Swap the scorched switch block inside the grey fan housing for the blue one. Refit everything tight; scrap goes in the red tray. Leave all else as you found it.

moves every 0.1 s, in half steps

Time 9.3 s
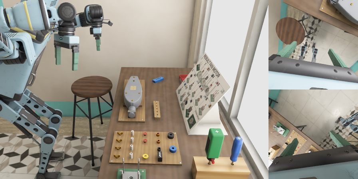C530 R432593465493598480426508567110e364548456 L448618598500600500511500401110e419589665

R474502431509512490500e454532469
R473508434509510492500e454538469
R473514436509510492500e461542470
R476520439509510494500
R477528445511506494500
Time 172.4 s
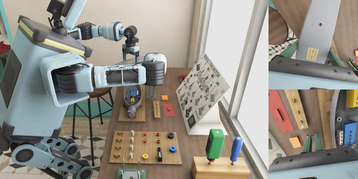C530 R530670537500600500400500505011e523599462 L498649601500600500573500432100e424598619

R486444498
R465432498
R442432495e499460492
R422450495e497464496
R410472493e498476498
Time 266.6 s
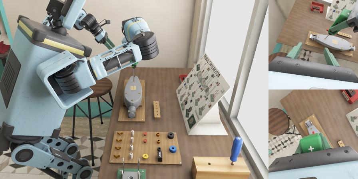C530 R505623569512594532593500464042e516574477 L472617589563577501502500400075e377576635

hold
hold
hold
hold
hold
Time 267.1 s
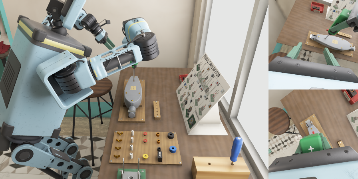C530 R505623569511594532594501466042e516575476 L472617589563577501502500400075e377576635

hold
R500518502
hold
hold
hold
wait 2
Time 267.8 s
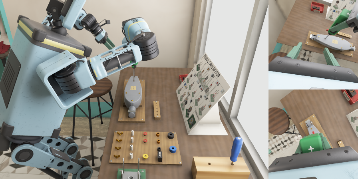C530 R505623569512594532594500465042e516575476 L472617589563577501502500400075e377576635

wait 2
R502508502500500500500
R500500502500498500500
R500496502500494500500
R498490502502490500500
R500480500
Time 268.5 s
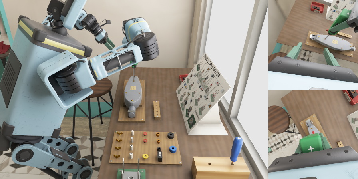C530 R505622569510594532595500469042e516575476 L473617589563577501502500400075e377576635

R500472502
R501468516500502500500
R502470534500506500500
R502484550500508500500
R503498554500508500500
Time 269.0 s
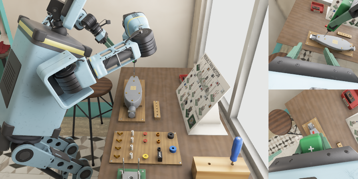C530 R506616576511594532594500466042e513572482 L472617589563577501502500400075e377576635

R503504544500506498500e479496542
R503504528500504498500
R500502512
R500502502
hold
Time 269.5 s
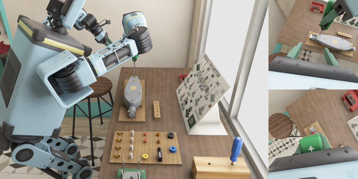C530 R506617583513594532593500464042e510572489 L472617589563577501502500400075e377576635

hold
R500508500
R498518500
R498522498
R500518498
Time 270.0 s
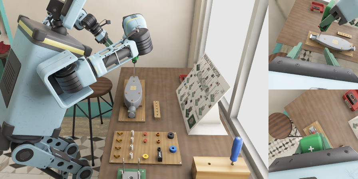C530 R506621583513594532593500464042e510574489 L472617589563577501502500400075e377576635

R500518500500500502500
R500518500
R500520502
hold
R500522502
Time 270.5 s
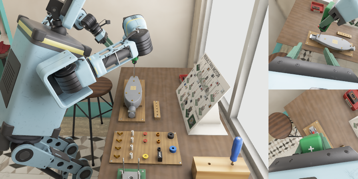C530 R506621582512594532593500463042e510575489 L472617589563577501502500400075e377576635

hold
hold
hold
hold
R500522502
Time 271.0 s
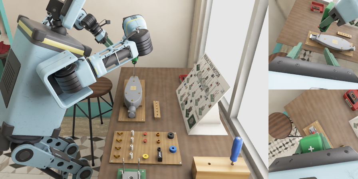C530 R506622582513594532593500463042e510575489 L472617589563577501502500400075e377576635

hold
hold
hold
hold
R500520502
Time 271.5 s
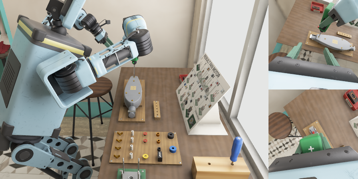C530 R506622582513594532593500463042e510575489 L472617589563577501502500400075e377576635

hold
R500520502
hold
hold
R500518502
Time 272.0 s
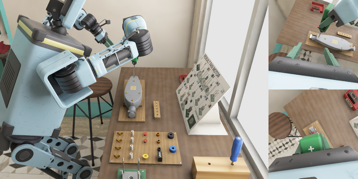C530 R506623582513594532593500463042e510575489 L472617589563577501502500400075e377576635

hold
hold
R500518502
hold
hold
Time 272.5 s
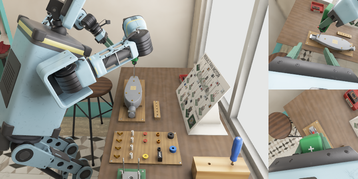C530 R506623582513594532593500463042e511575489 L472617589563577501502500400075e377576635

hold
hold
hold
hold
hold
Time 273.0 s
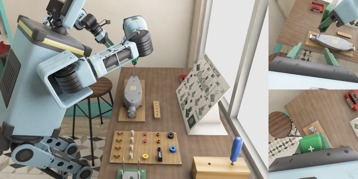C530 R506623582512594532594500465042e511576489 L472617589563577501502500400075e377576635

hold
hold
hold
hold
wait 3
R500508502500500500500
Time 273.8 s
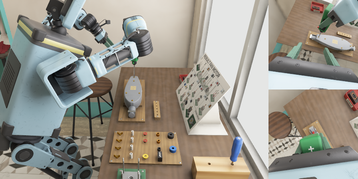C530 R506623582512594532594500465042e511576489 L472617589563577501502500400075e377576635

R500500502502496500500
R500494502502492500500
R500488502502490500500
R500480502
R500476500500500500500
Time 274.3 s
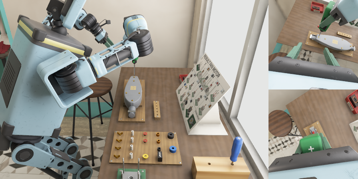C530 R506620583511594533595500470042e511575489 L472617589563577501502500400075e377576635

R501478496500510500500
R505482491500518500500
R511486478500526500500
R514486463500534500500
R520486450500538500500
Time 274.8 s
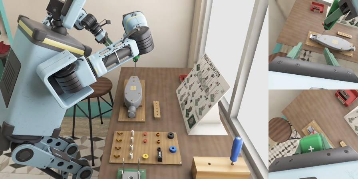C530 R508616577517594530586500449042e511571486 L472617589563577501502500400075e377576635

R523488442500538500500e510476460
R526490435498538500500e510478452
R527492429498536500500e512482449
R528494424500536500500e513484443
R529492420500538500500
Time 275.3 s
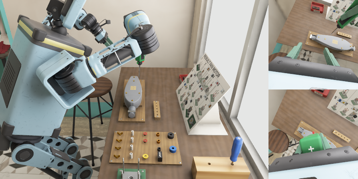C530 R516614558526594522563501423042e514566472 L472617589563577501502500400075e377576635

R531496418498538500500
R533494416498538500500
R532496414500538500500
R532496410500538498500
R531498408498538498500e501496431
